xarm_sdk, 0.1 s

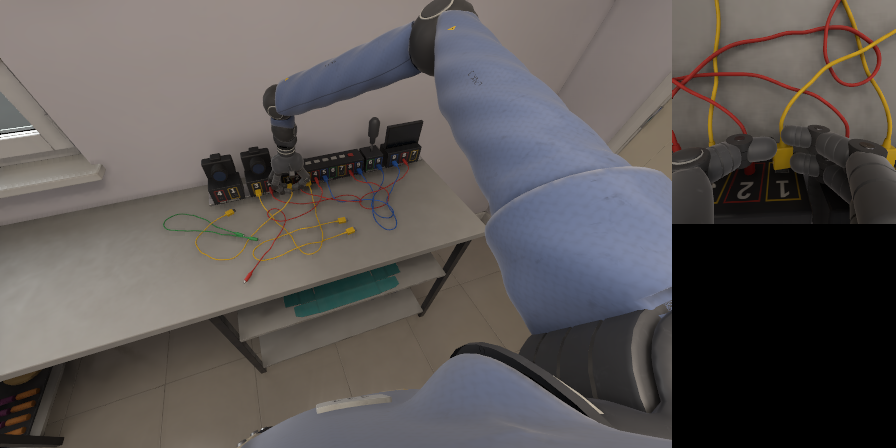R 908 -103 39, 8 5 -100, 6 100 6, 8, tips 0 -19 159, 15 6 160, -15 17 160. Base. Head -19 49. Camera 125 -30 712, 62 -21 -75, -32 -95 0
arm.set_servo_cartesian([908.3, -103.2, 38.8, 176.8, 4.5, 176.4])
arm.set_gripper_position(45)
arm.move_thumb(0.0, -18.9, 158.5)
arm.move_index(15.2, 6.0, 160.2)
arm.move_middle(-15.2, 17.4, 159.7)
base.move(0.0, 0.0, 0.0)
head.move(-18.6, 48.8)

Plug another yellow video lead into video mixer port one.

arm.set_servo_cartesian([916.1, -104.1, 37.4, 176.9, 4.5, 176.4])
arm.set_gripper_position(0)
arm.move_thumb(0.0, 2.7, 144.6)
arm.move_index(15.2, -12.1, 148.0)
arm.move_middle(-15.2, -0.7, 149.6)
base.move(0.3, 0.0, 0.0)
